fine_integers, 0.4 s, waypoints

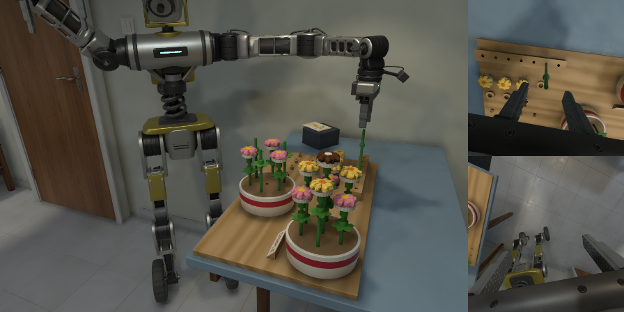R 401 -268 552, 0 0 -100, 0 -100 0, 110. L 486 541 253, 0 0 -100, 75 -66 0, 53. Base. Camera 1354 -16 572, -90 16 -40, 19 98 -4
40119,-26844,55173,-31411,-1,-5,11000,48560,54060,25302,-28618,-12864,14,5343,0,0,0

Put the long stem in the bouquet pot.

40120,-26836,55169,-31412,-1,-3,11000,48589,54051,21225,-28614,-12870,16,2175,1,2,1
